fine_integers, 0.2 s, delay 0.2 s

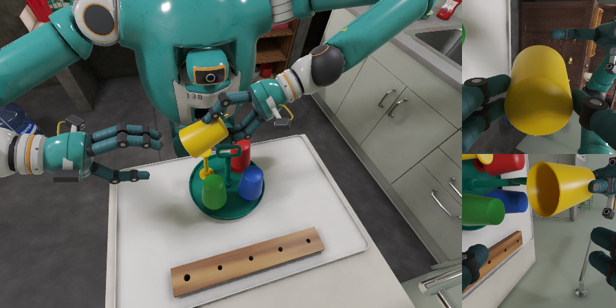R 409 -179 281, 0 91 -41, 1 41 91, 89, tips 0 -54 146, 12 52 147, -12 52 147. L 366 -31 285, 1 -88 -47, 0 -47 88, 49, tips 0 34 145, 12 -31 147, -12 -32 147. Base. Camera 683 -112 628, -57 20 -80, 28 96 4
40864,-17883,28119,-99,-26296,-17044,8892,0,-5356,14591,1151,5247,14663,-1152,5245,14685,36576,-3074,28474,20651,21,72,4874,0,3393,14535,1152,-3146,14659,-1151,-3235,14667,0,0,0

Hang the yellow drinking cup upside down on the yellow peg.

41262,-19566,26151,-105,-28475,-13113,8999,0,-5379,14588,1152,5283,14661,-1151,5281,14682,34467,-3604,27117,23518,10,114,3402,0,2488,14354,1151,-2443,14588,-1151,-2408,14545,-16,-4,1
